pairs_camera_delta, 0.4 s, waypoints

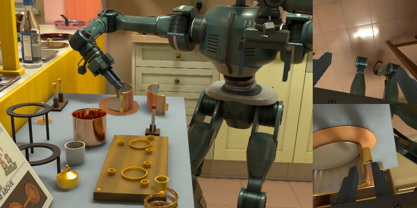R -131 -68 1410, 66 75 6, 25 -29 93, 24. L 290 -82 1087, -2 95 31, -90 -15 41, 110. Base. Camera 427, 2 -95 -31

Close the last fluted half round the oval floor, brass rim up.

R: position x=+3 y=-45 z=-17 rotation rx=+1.3 ry=+3.8 rz=+4.9 grip=+6 | L: position x=+0 y=+0 z=+0 | base forward=+0 left=+0 turn_left=+0.0
